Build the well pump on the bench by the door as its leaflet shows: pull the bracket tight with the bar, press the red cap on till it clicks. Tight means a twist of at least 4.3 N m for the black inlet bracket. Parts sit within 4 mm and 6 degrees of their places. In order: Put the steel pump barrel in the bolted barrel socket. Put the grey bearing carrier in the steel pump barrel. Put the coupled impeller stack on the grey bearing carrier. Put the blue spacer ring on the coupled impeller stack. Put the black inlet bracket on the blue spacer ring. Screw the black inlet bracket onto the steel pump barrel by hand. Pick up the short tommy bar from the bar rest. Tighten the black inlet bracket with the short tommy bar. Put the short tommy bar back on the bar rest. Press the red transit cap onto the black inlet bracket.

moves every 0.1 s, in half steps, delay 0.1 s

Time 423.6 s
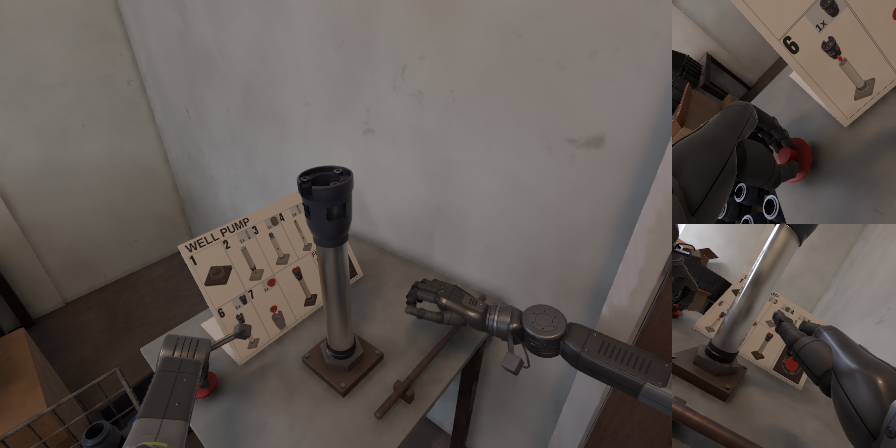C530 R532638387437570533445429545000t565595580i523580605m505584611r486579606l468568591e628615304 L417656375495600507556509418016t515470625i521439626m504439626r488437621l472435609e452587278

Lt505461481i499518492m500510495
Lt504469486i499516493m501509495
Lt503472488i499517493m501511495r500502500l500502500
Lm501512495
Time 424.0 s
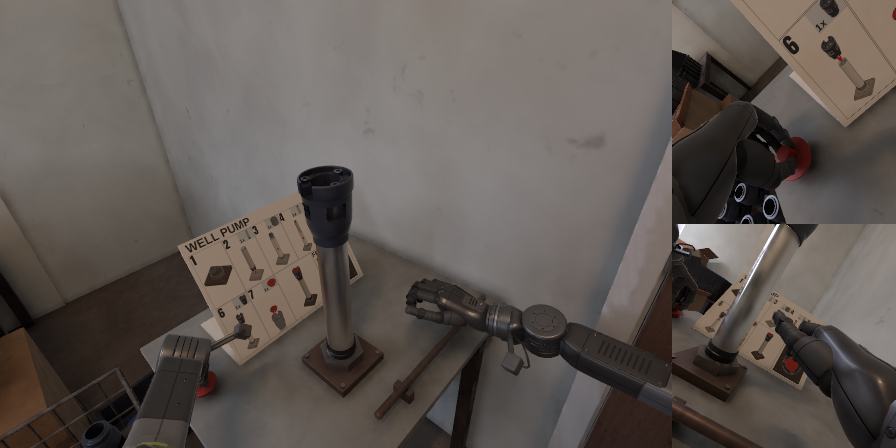C530 R532638387437570533445429545000t565595580i523580605m505584611r486579606l468568591e628615304 L417656375495600507556509418012t516465623i521439625m503438626r488443621l472441609e452587278

hold
hold
L501476498
L501450498
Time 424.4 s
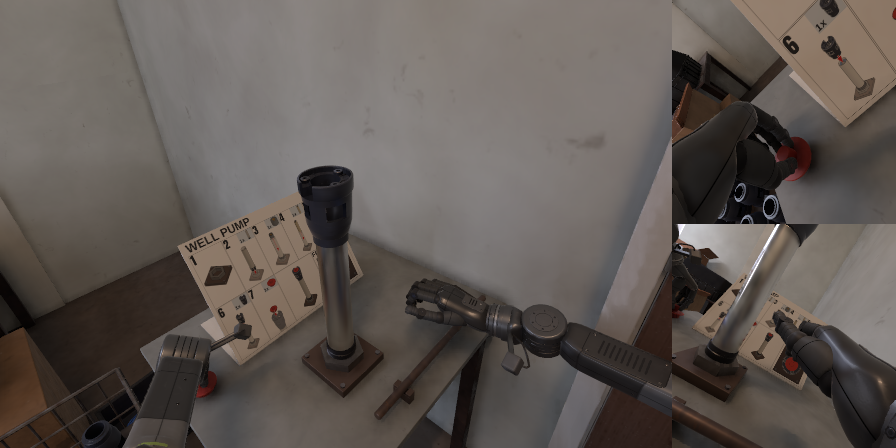C530 R532638387437570533445429545000t565595580i523580605m505584611r486579606l468568591e628615304 L417656375495600507556509418012t516466624i521440625m504438626r488445621l472443609e452587278

L503416497502502499500e456480472
L507396496
L513382494499504498500t503471487i498519493m501513495
L519378492499506498500t504467484i498521491m501514494
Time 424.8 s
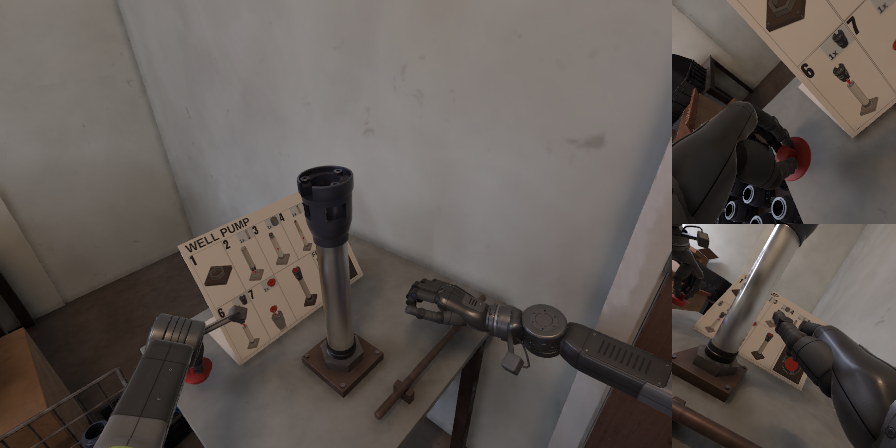C530 R532638387437570533445429545000t565595580i523580605m505584611r486579606l468568591e628615304 L417642375495600508556510417012t516466624i521440625m504438626r488445621l472443609e445584273

L520376492500508500500t505463481i499523490m501515493
L520378492500506500500t505462480i500524489
L519378492499506498500
L519376494499506498500e478450505
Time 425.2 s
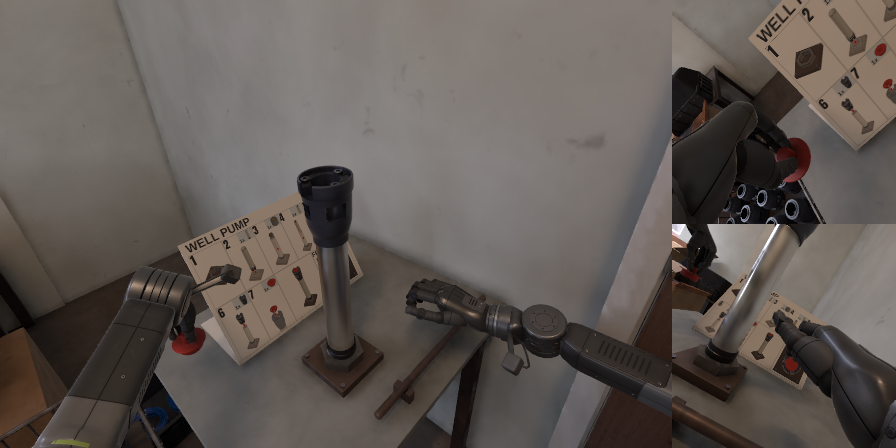C530 R532638387437570533445429545000t565595580i523580605m505584611r486579606l468568591e628615304 L421619373495600508552510415011t517466624i519439625m503439625r488445621l472443609e438578269

L519376492498506501500t503464480i494520491m502520491r500502500l500502500
L520378492498506501500t502472485i495511495m502526488
L523376493500506500500t502474487i496509496m502528487
L527378494499508498500t506473486i498510495
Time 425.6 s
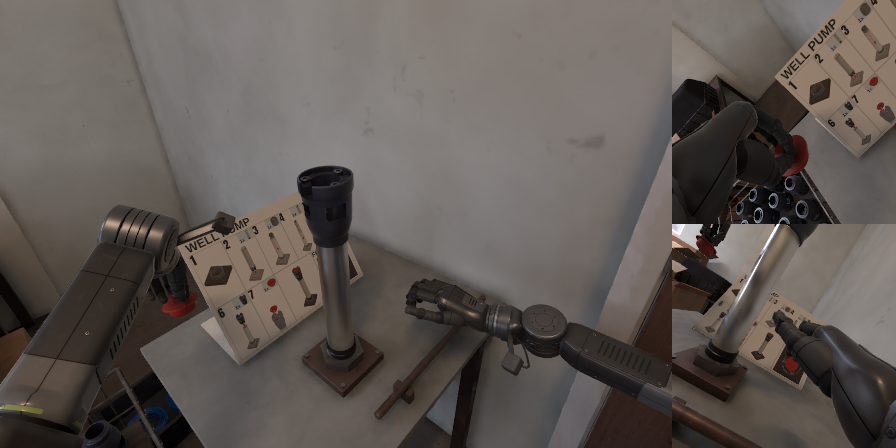C530 R532638387437570533445429545000t565595580i523580605m505584611r486579606l468568591e628615304 L425595372495600508549509413001t513458621i522452621m501431628r488446621l472444609e434568270

L536382495500508500500t506472485i499512493m508527487
L547386496500508500500t505471485i498513493m508528487r500502500l500502500
L561394500500508500500t503474487i497512494m506527487e511446528
L574402502499510498500t505475488i498509496m505529486
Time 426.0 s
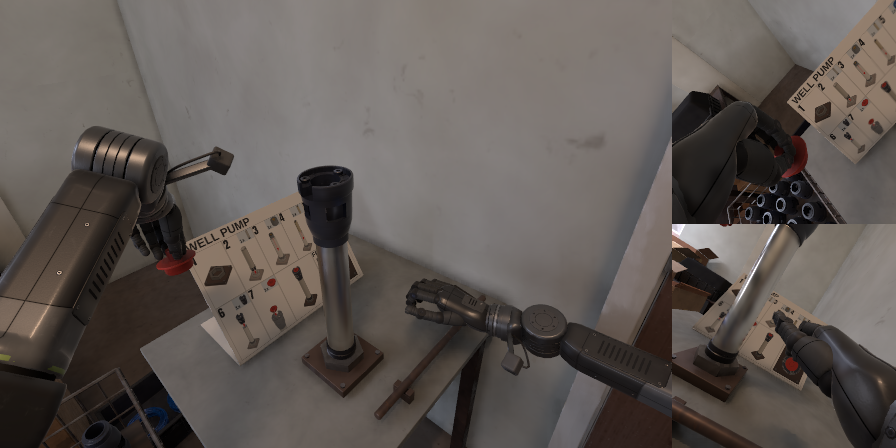C530 R532638387437570533445429545000t565595580i523580605m505584611r486579606l468568591e628615304 L431572371496600508545509411001t513458622i522453621m500432628r488447621l472445609e434559274

L585412505500510500500m503530485
L594422505500510500500m500529486
L599428508500510500500t507471486i499510495m506530486
L602432511500512500500t511470486i500506497m502531485
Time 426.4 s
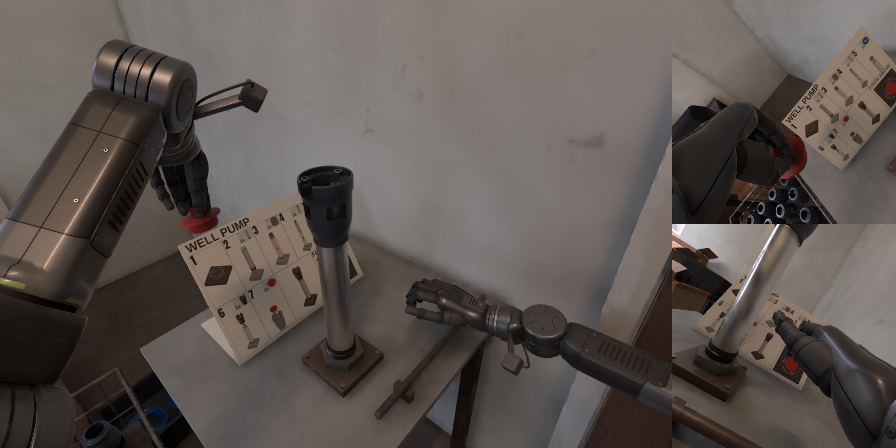C530 R532638387437570533445429545000t565595580i523580605m505584611r486579606l468568591e628615304 L447555372497600509539509408001t509460622i520456620m503431629r488449621l472447609e439550281

L605440516500514500500t511470486i500504498m497530486
L605448522500516500500t508477491i499502499m502528487l500501500
L606458532500522500500t508485495i500499501m501526488
L603468542500526500500t511481493i500498501m497529486e563464541
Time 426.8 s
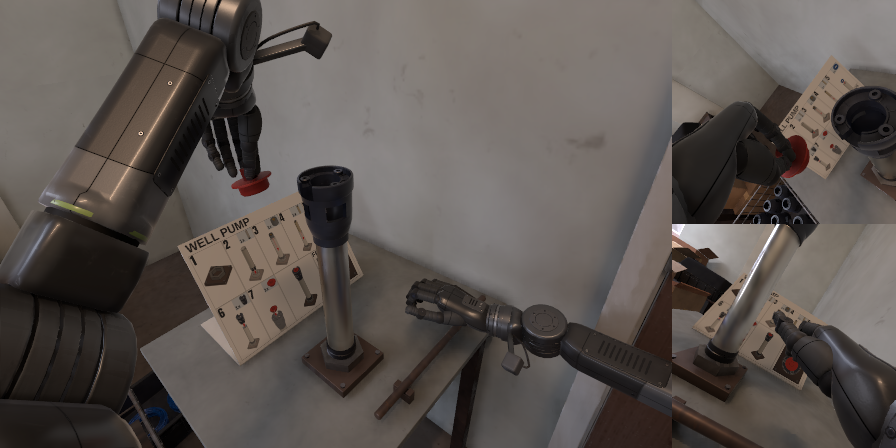C530 R532638387437570533446429545000t565595580i523580605m505584611r486579606l468568591e628615304 L468543376497600509530509405000t509460623i520459619m508431629r488449621l472447609e448542290

L598480547500530500500t512476490i500499501m495530485e564468537
L585492545500528500500t512474489i500502499m501528486
L557512531502520499500t510470485i500506496
L529528514502510499500t510466482i499508495m506527485
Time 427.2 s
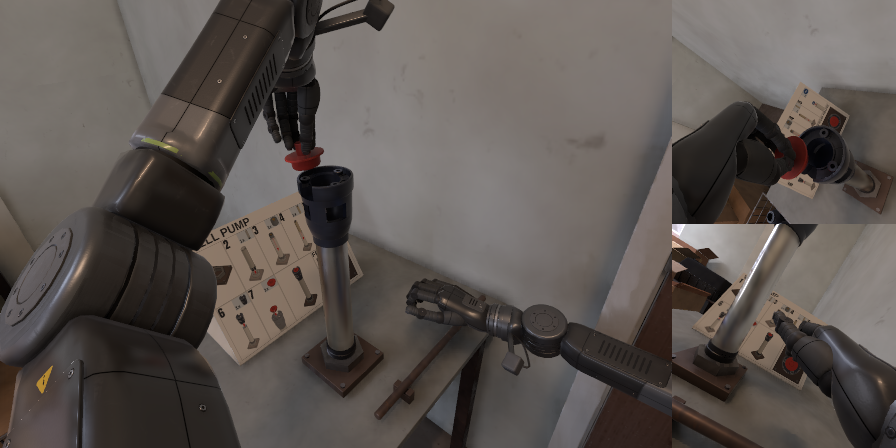C530 R532638387437570533446429545000t565595580i523580605m505584611r486579606l468568591e628615304 L487539385499600508511508401000t512462624i520458620m499435628r488449621l472448609e461536298

L507526502t510465481m506528485
Li499509495r500501500
Lt511466482m504530484
Lt510469485i499507496
